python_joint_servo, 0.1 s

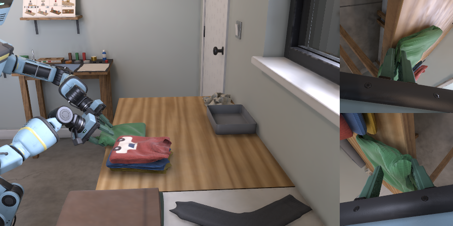R joints 73 29 -52 106 -154 62 -40, 618 -83 32, 70 36 -61, -66 1 -75, 51. L joints 92 33 -81 105 -155 55 -15, 610 56 21, 70 -35 -62, 67 1 75, 9. Torso joints 364. Base. Camera 819 -1295 602, 4 93 -36, 100 -5 0
right.servo_j([1.265, 0.513, -0.911, 1.854, -2.687, 1.080, -0.694])
right.gripper.move(0.051)
left.servo_j([1.612, 0.581, -1.405, 1.840, -2.703, 0.965, -0.264])
left.gripper.move(0.009)
torso.move(0.364)
base.move(0.000, 0.000, 0.000)

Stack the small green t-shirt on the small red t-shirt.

right.servo_j([1.266, 0.513, -0.911, 1.852, -2.688, 1.079, -0.694])
left.servo_j([1.612, 0.580, -1.406, 1.838, -2.698, 0.965, -0.265])
left.gripper.move(0.005)
